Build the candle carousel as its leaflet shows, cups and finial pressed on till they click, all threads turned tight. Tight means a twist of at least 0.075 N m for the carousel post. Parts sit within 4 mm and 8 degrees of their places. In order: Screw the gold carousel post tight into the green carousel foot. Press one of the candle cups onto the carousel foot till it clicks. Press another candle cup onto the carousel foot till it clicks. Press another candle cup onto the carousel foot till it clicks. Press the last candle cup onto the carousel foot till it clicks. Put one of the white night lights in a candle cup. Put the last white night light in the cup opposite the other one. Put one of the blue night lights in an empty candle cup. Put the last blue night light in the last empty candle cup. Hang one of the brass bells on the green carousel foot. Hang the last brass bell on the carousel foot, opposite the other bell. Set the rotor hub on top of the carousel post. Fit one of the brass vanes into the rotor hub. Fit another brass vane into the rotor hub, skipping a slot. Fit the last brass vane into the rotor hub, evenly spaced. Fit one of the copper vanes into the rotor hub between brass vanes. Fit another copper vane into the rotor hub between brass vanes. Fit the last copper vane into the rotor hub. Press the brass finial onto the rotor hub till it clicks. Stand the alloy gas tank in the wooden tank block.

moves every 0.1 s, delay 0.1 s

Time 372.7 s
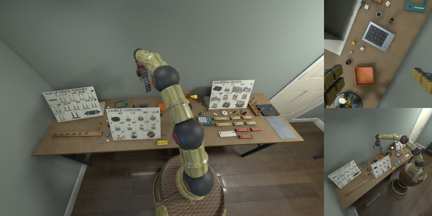C552 R464661433500600500449500586132e505570338

R504498499 B501503500
R506498500 B501504500
R506498500 B501505500
R507498500 B501505500
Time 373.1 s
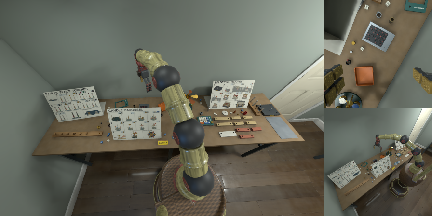C552 R465661433500600500449500586132e506570338

R508498500 B502506500
R509498500 B502506500
R508498500 B502507500
R509499499 B502508500
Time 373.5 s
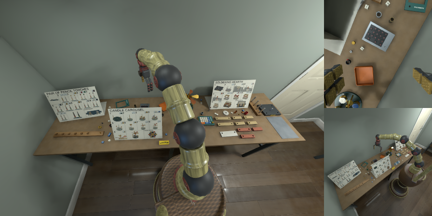C552 R468660434500600500449500586132e507569338

R510498500 B502509500
R511498500 B502509500
R512499500 B502510500
R512499500 B503510500
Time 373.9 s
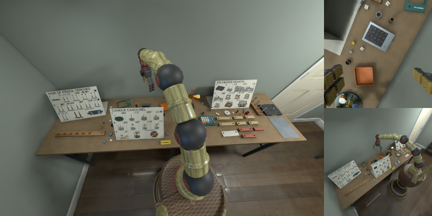C552 R471660434500600500449500586132e509568338

R512499500 B503511500
R513498501 B503511500
R514498501 B503512500
R514497501 B503513500
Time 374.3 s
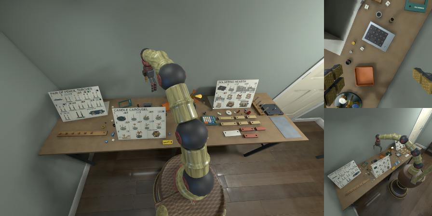C552 R476661435500600500449500586132e511568338

R515498500 B503513500
R515498500 B503513500
R515498501 B504514500
R516498502 B504515500
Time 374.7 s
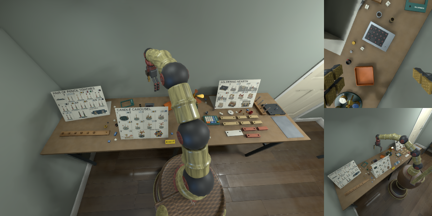C552 R482660435500600500449500586132e514566338

R516499502 B504515500
R516499501 B504515501
R516497500 B504516501
R517497500 B504516500
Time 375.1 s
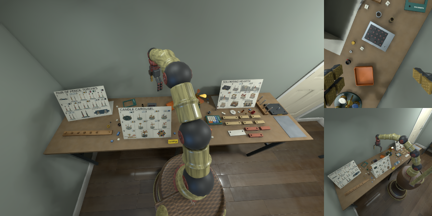C552 R488661437500600500449500586132e517566338

R518498500 B504516500
R518499501 B504516500
R518499501 B504517500
R518499501 B504517500
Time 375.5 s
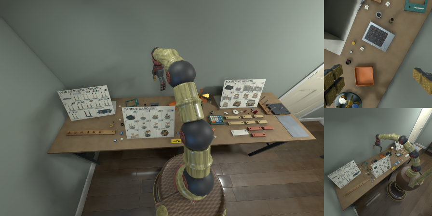C552 R495660437500600500449500586132e520565338

R518499501 B504517500
R518498501 B504518500
R519498501 B505518500
R518498501 B505518500
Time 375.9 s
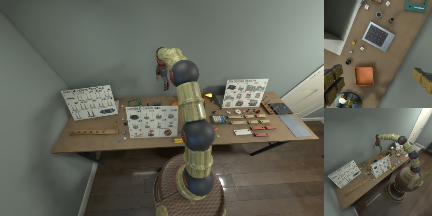C552 R502661438500600500449500586132e523564338

R518498502 B504518500
R519498502 B504518500
R519498500 B505517500
R518498501 B505517500
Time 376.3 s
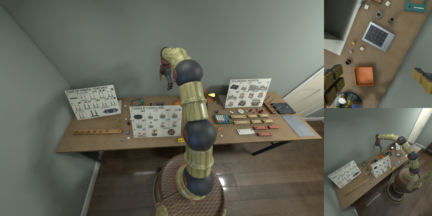C552 R510660439500600500449500586132e526564338

R518499501 B504518500
R518499501 B504518500
R518498500 B504518500
R518497501 B505518500
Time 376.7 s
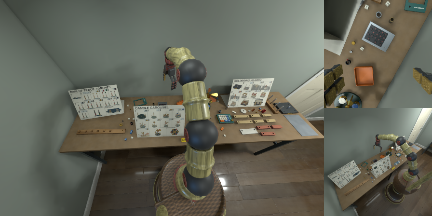C552 R517661440500600500449500586132e529564339

R518498501 B505517500
R517499501 B504517500
R518499501 B504517500
R517498500 B504517500
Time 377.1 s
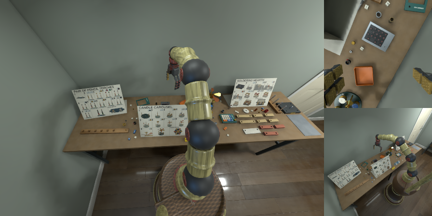C552 R524661441500600500449500586132e533564339

R516497501 B504516500
R516499501 B504516500
R516498501 B504516500
R515499500 B504516500
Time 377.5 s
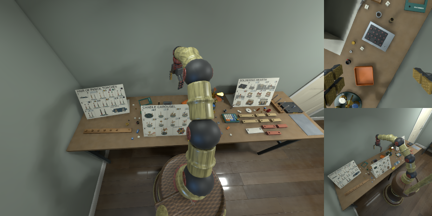C552 R531660442500600500449500586132e536565340

R515498500 B504515500
R515498500 B504515500
R514498500 B504514500
R513498500 B503514500
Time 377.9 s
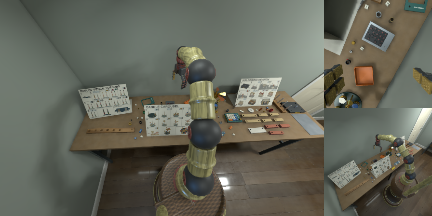C552 R538660443500600500449500586132e538565340

R513498500 B503514501
R513498500 B503513500
R511498500 B503512500
R512499500 B503512500
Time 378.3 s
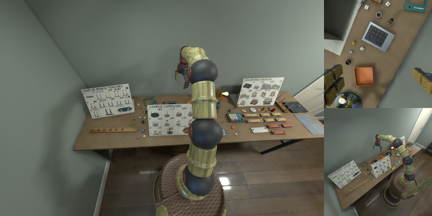C552 R544660444500600500449500586132e541566341

R512498500 B503512500
R510497500 B503511500
R509497500 B503510500
R509498500 B503509500
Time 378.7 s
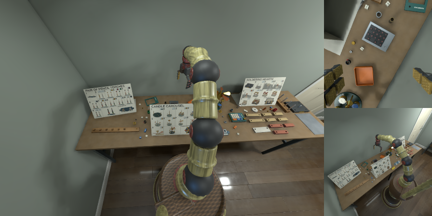C552 R549661444500600500449500586132e543566342

R509499500 B502509500
R508499499 B502508500
R507498499 B502508500
R506497499 B502507500
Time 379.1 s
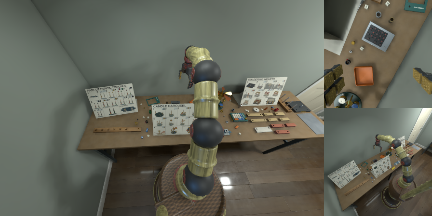C552 R552661445500600500449500586132e545567342

R505498499 B501507500
R505498499 B501506500
R505498499 B501505500
R504498499 B501504500
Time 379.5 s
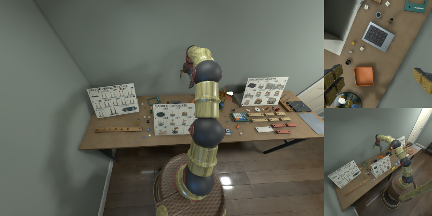C552 R555661445501600500449500586132e546567342

R503499499 B501504500
R502498498
R501497498 B501502500
hold
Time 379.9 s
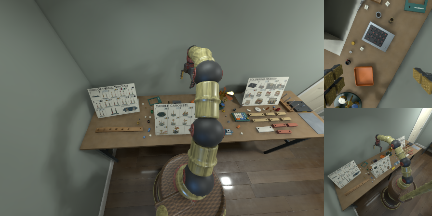C552 R557661445501600500449500586132e547568343

R501498499
hold
hold
R499498498
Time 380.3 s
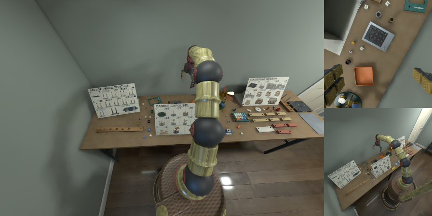C552 R557661445501600500449500586132e547568343

hold
hold
hold
R493501493500503500460
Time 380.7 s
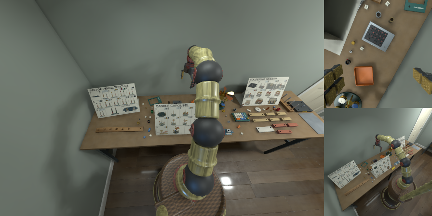C552 R557661445501600500449500586132e547568343

R485505486499506501460
R476509478498509502460
R470511473497512503500
R466513471496514503500
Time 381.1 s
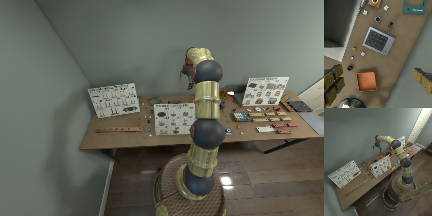C552 R552663441499600499456501590132e544565340

R466513470496514503460
R466514470496514503460
R466514470496513503460
R466514471496513503460
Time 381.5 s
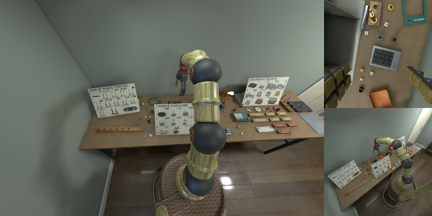C552 R538670429494600495475504597107e540561335

R466514471497514503460
R467515471497514503462
R469517471497513503500
R474520475497509503500
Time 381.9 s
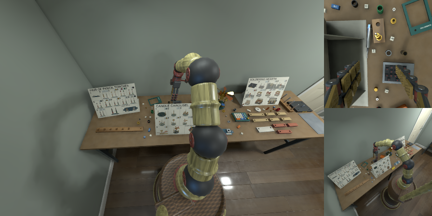C552 R524677418489599492495507600070e536558330

R480522480498505502500
R486521485
R490519488
R493514491
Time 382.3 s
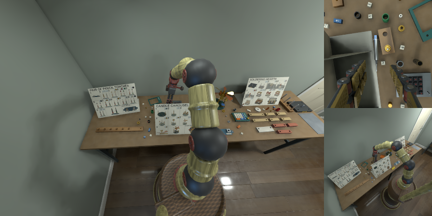C552 R515686410486599491504510599050e533559330

R496509494
R498505496
R499503497
R499501498
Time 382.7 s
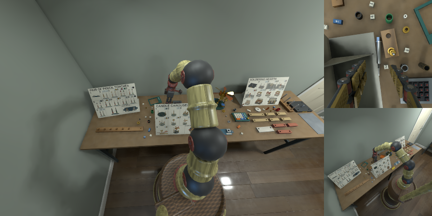C552 R513691407486599490504510599050e532560330

hold
hold
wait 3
R499498498
hold
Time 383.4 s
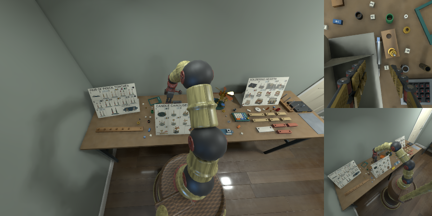C552 R512692407486598490504510599050e531560330

hold
R500499499
hold
R500500499500500500476
R502507498500501500500
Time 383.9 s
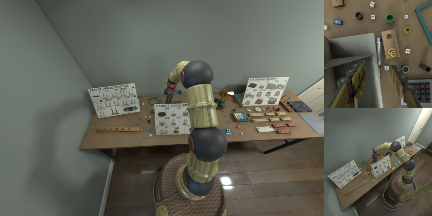C552 R512692407486598490504510599050e531560330

R504516497
R505524496500502500500
R506528497
R506531496500502500500
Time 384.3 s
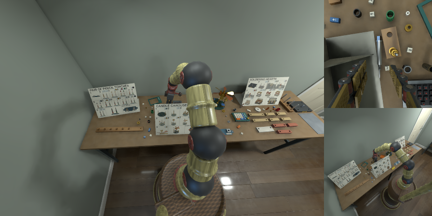C552 R513698406485598490506511599045e532563333

R506530496500502500500
R504525497
R502521497501501500500
R500518497
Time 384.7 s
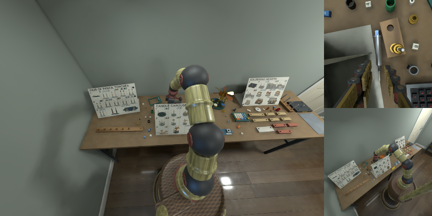C552 R515711405485598490508511599026e532569337

R499517497
R499516498
R499515498
R499512498
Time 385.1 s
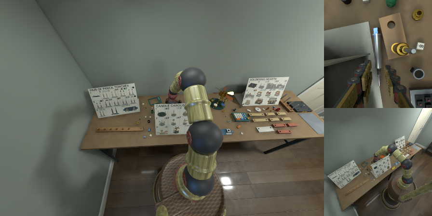C552 R515719405485598491508511599026e532573341

R499507498
hold
hold
hold
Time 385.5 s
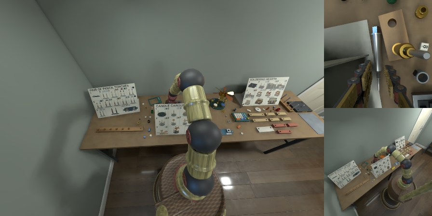C552 R515723404485598491508511599026e531576342

R500500499
R500502499
R500504498
R499504498
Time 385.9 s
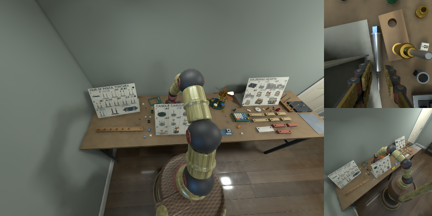C552 R515724404485598491508511599026e531576342

R499504498
R499504499
R499504498
R499503498
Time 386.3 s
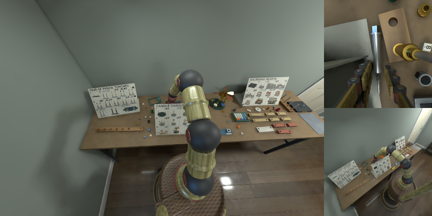C552 R514726404485598491508511599026e531578343

R500502499
R500501499
R500501499
hold
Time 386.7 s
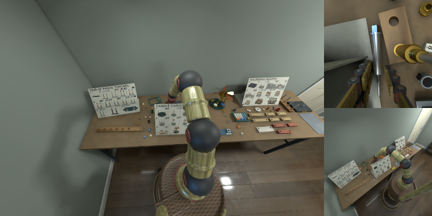C552 R514728404485598491508511599026e531579344

R500500499
R500500499
hold
R500500499
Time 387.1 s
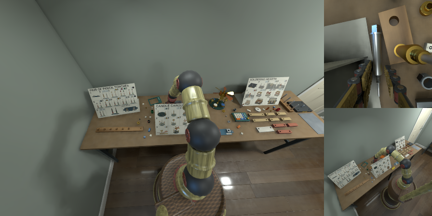C552 R514729404485598491508511599026e531579344

hold
hold
R500498499
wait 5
R500499499500500500483
hold
hold
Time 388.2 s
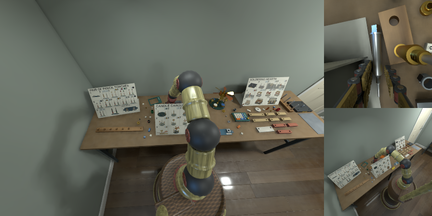C552 R514729404485598491508511599026e531579344

hold
R500498499
hold
hold
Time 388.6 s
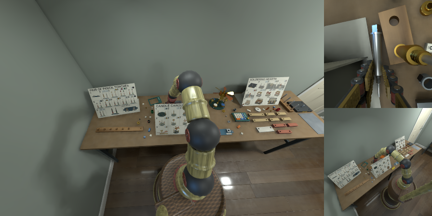C552 R514729404485598491508511599018e531579344

hold
hold
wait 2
R500496499
R500494499
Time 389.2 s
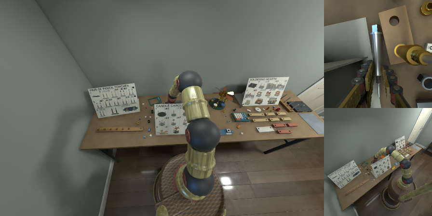C552 R514729404485598491508511599017e531579344

R500491499
R500489499
R500488499
R500488499
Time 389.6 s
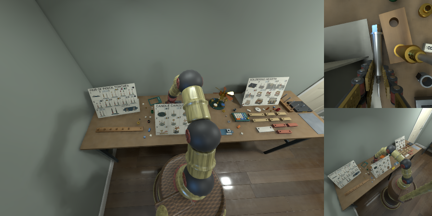C552 R514726404485598491508510599017e531577343

R500488499
R500490499
hold
R500498499
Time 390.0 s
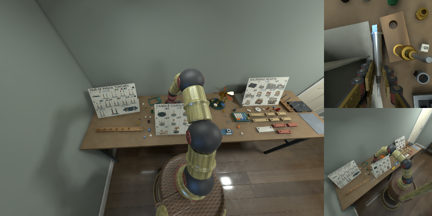C552 R514722404485598491508510599017e531575341

hold
hold
R500491499
R500483500
